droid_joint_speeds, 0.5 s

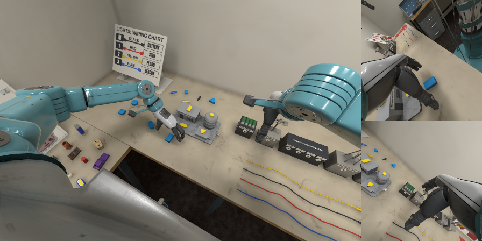R joints 78 22 -73 115 -138 102 -100, 463 -47 263, 0 0 -100, 100 0 0, 96, tips 15 -12 123, 21 106 124, 4 106 125. L joints 47 55 -65 87 102 -60 -76, 416 263 44, 0 0 -100, 0 100 0, 96, tips 15 12 123, 21 -105 124, 4 -106 126. Torso joints 380. Base. Head 29 52. Camera 111 36 610, 55 30 -78, 48 -88 0

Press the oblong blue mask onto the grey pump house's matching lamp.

[0.00, 0.00, 0.00, 0.00, 0.00, 0.00, 0.00, 0.00, 0.000, 0.000, 0.000, 0.000, 0.000, 0.000, 0.000, 0.000, 0.000, -0.02, -0.04, -0.01, -0.05, 0.00, 0.00, -0.06, 0.26, 0.000, -0.030, 0.004, 0.000, 0.036, 0.004, -0.001, 0.037, 0.001, 0.000, 0.000, 0.000, 0.000, 0.00, 0.00]
